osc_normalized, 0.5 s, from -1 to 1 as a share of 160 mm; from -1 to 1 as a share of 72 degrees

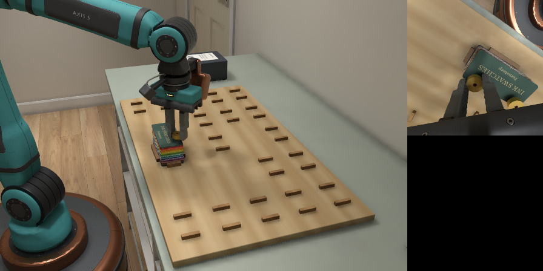R 510 -71 92, 0 0 -100, -93 38 0, 23. Camera 664 -916 565, -9 87 -49, 99 11 0

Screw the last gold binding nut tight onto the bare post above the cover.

[-0.001, -0.005, -0.001, -0.003, 0.005, -0.833, 0.80]
